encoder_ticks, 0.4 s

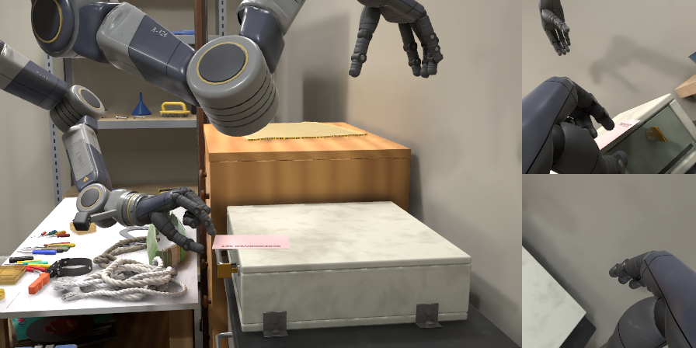R joints 85 76 -41 93 58 -102 16, 398 -549 1226, 0 0 -100, 87 -50 0, 96, tips 15 -12 123, 21 106 124, 4 106 125, -13 107 122, -28 104 102. L joints -13 54 -124 78 -74 -49 140, 250 -291 944, 18 -80 -58, -13 56 -82, 15, tips 15 -26 124, 15 -67 125, 6 -44 75, -10 -40 66, -21 -39 60. Torso joints 676. Camera -420 -944 1236, 77 61 -19, 62 -79 0
3017,2914,1577,3101,2707,885,2226,96,15,-12,123,21,106,124,4,106,125,-13,107,122,-28,104,102,1901,2664,642,2937,1203,1485,3637,15,15,-26,124,15,-67,125,6,-44,75,-10,-40,66,-21,-39,60,676

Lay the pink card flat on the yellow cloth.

3017,2914,1577,3102,2708,884,2227,96,15,-12,123,21,106,124,4,106,125,-13,107,122,-28,104,102,1842,2666,684,2855,1191,1507,3692,14,15,-26,124,15,-66,125,6,-43,74,-10,-40,66,-21,-39,60,676
